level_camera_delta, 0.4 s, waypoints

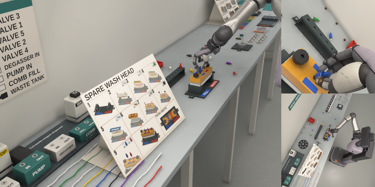R 254 599 1406, 0 100 0, -85 0 52, 7, tips 13 30 104, 20 50 104, 4 50 105, -9 36 47. Base. Camera 711, -2 45 89, 100 5 0

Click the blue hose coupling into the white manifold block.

R500507500500500500493t500511496i498494498m501493497r500500500 B500500500
